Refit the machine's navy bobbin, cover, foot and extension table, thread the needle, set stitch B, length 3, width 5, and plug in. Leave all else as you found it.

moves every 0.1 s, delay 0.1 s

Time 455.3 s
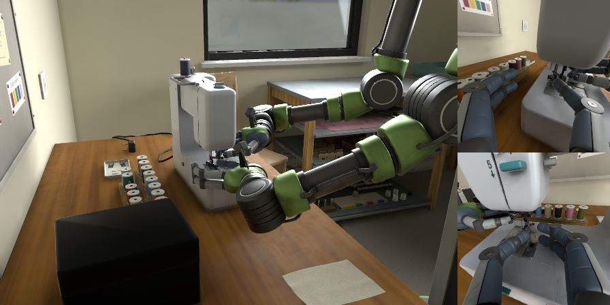C520 R495586478425516435434500576013t500485645i512514646m488514646e606551509 L487586449432506573573499568058t500540646i512465647m488465647e587538397

L504500501t500510500
L503500499t500508499
L502499498t500507499
L500499496t500505499
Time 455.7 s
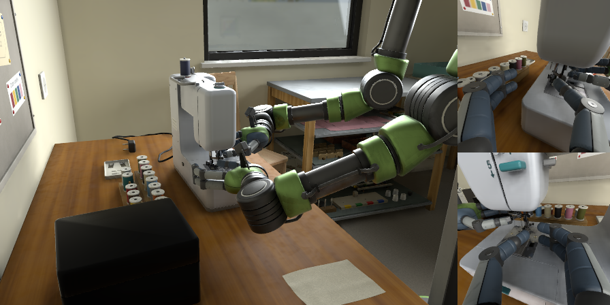C520 R495586478425516435434500576013t500485645i512514646m488514646e606551509 L487586449432506573573499568059t500541646i512465647m488465647e587539397

L499499495t500503500
L498499494t500501500
L498499493t500495500
L498499493t500492500
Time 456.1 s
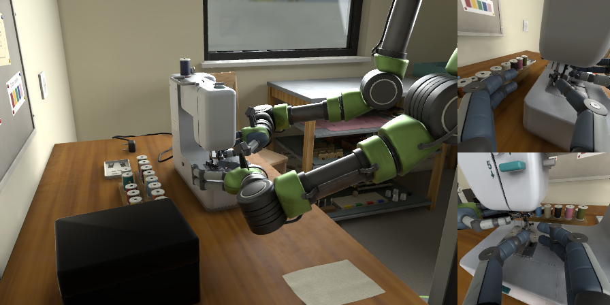C520 R495586478425516435434500576013t500485645i512514646m488514646e606551509 L487586448432506573573500568063t500545646i512465647m488465647e587538396

L499499493t500492500
L499499493
L499499493
L499499495
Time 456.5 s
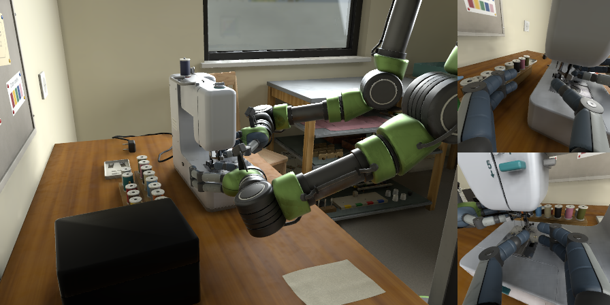C520 R495586478425516435434500575013t500485645i512514646m488514646e606551509 L486586446432506573573500568054t500537646i512465647m488465647e585537395

hold
hold
hold
hold
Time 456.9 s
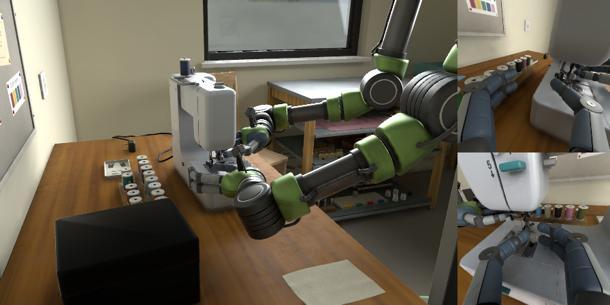C520 R495586478425516435434500575013t500485645i512514646m488514646e606551509 L485586444432506573573500568054t500536646i512465647m488465647e584537395

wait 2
L503499500498497500500t500506500i500494500m500494500
L505498500496494501500
L510496501494488501500
L514494502491482502500m500497500
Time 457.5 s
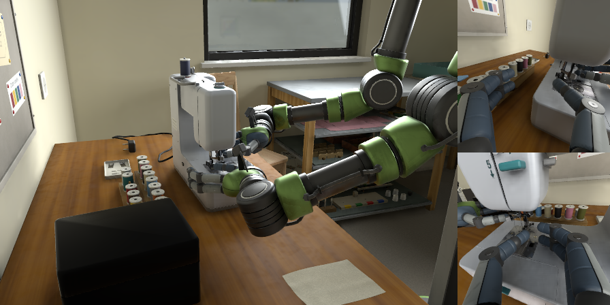C520 R495586478425516435434500575013t500485645i512514646m488514646e606551509 L486586444429508570570502571063t500541646i512461647m488461647e587539395

L519492503488475502500
L522490503486471502500
L521489503487473503500
L517489502489477503500
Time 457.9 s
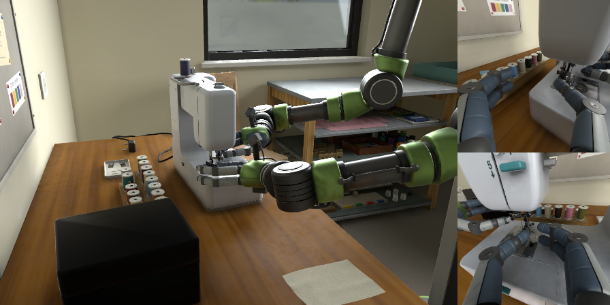C520 R495586478425516435434500575013t500485645i512514646m488514646e606551509 L491585445414515549551513585065t500542646i512460647m488459647e609548398

L510492503493484503500
L504495505496490502500
L501497505
hold
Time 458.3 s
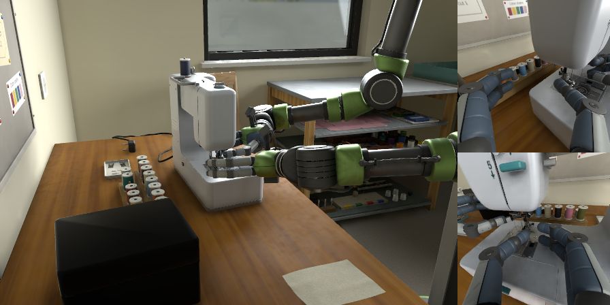C520 R495586478425516435434500575013t500485645i512514646m488514646e605551509 L493582446407516532535521591065t500542646i512460647m488459647e622551399

hold
hold
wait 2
L500499501
L500499503
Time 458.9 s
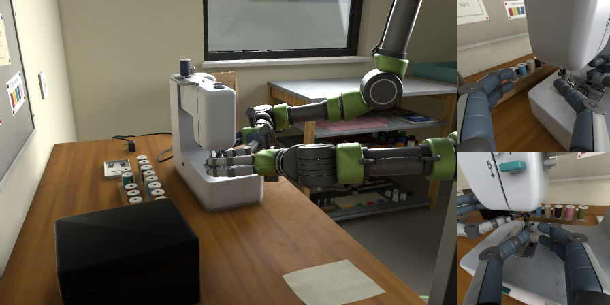C520 R495586478425516435434500575013t500485645i512514646m488514646e606551509 L493582446406516531534522592065t500542646i512460647m488459647e623551399

L500499504
L500499504
L500499504
L500499505t500503500
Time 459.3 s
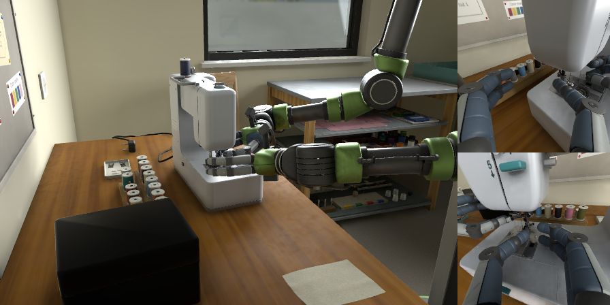C520 R495586478425516435434500575013t500485645i512514646m488514646e606551509 L493582447406516531534522592063t500540646i512460647m488459647e623551399

L500500505
L499499506t500505500
L499499506t500506500
L501499500t500508500
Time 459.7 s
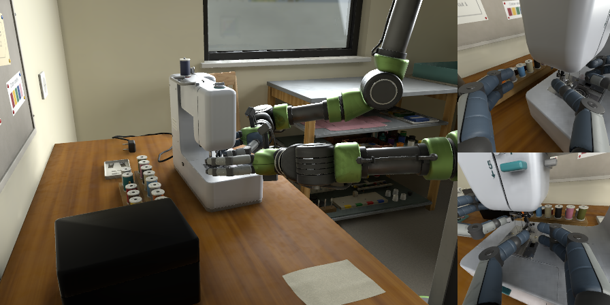C520 R495586477425516435434500575013t500485645i512514646m488514646e605551509 L493582448406516531534522592061t500537645i512460647m488459647e622550399

Lt500509500
Lt500510500
Lt500510500
Lt500510500
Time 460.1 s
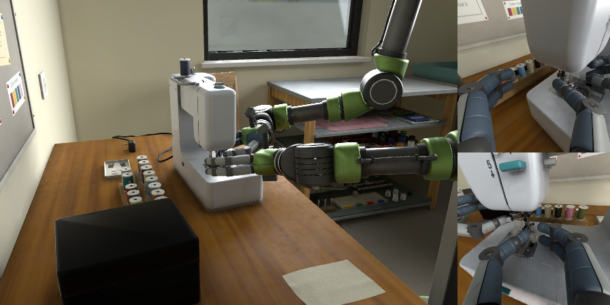C520 R495586478425516435434500575013t500485645i512514646m488514646e606551509 L492582447406516531534522592064t500540645i512460647m488459647e622550399

Lt500510500
Lt500510500
L502497503501502500500t500510500
L501494503503503502500t500510500
L501491503504505503500t500511500
L501489503505505505500
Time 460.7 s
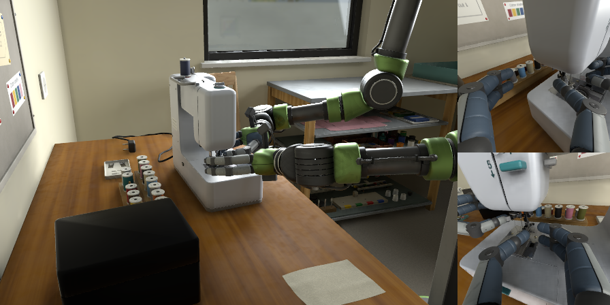C520 R495586478425516435434500575013t500485645i512514646m488514646e606551509 L492582447406515532534521592064t500540645i512460647m488459647e622550399

L500488503505506505500
L501488503505505505500t500512500
L501490503504505504500
L502493503503503503500
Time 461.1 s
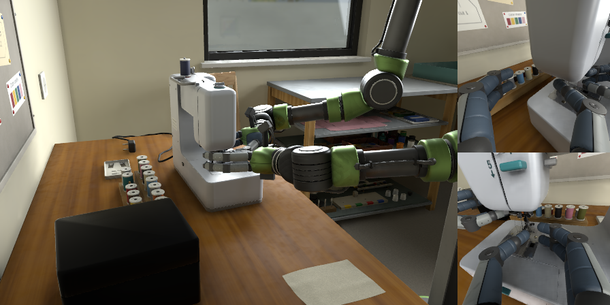C520 R495586477425516435434500575013t500485645i512514646m488514646e606551509 L492578447408508537538518591065t500541645i512460647m488459647e620550399

hold
L502496504t500512500
hold
L502497504t500512500
hold
